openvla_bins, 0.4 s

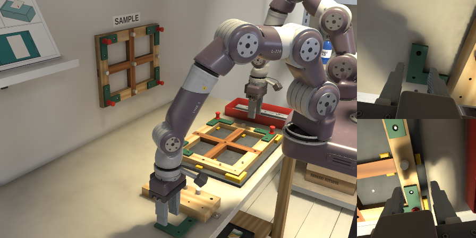R 304 -24 1455, -2 92 40, 56 -33 76, 46. L -27 249 946, -1 91 40, 56 -33 76, 41. Base. Camera 647, 2 -91 -40

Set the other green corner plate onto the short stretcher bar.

128 128 128 128 128 128 125 127 149 138 128 128 128 110 128 128 128
